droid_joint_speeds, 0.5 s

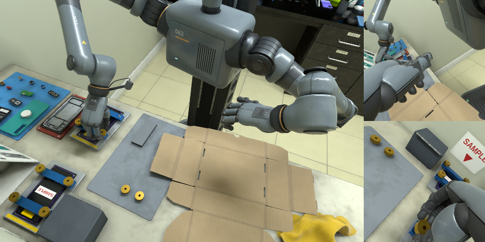R joints 114 74 -117 119 -107 39 -119, 504 -116 873, -1 -1 -100, 96 29 -1, 22, tips 17 27 123, 25 67 124, 6 66 124, -13 40 67. L joints -12 67 45 134 137 -103 -30, 296 287 1003, -20 -11 -97, -12 99 -9, 0, tips 67 -95 79, 27 -81 105, 6 -85 111, -16 -79 106. Torso joints 546. Camera 755 350 1516, -55 -33 -77, -57 82 5

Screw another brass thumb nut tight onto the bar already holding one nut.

[0.07, -0.13, 0.00, 0.04, -0.18, 0.26, 0.62, 0.81, 0.001, 0.009, -0.001, -0.001, -0.004, 0.000, 0.000, -0.001, 0.000, 0.000, 0.000, 0.000, 0.00, 0.00, 0.00, 0.00, 0.00, 0.00, 0.00, 1.00, 0.000, 0.000, 0.000, 0.000, 0.000, 0.000, 0.000, 0.000, 0.000, 0.000, 0.000, 0.000, 0.001]
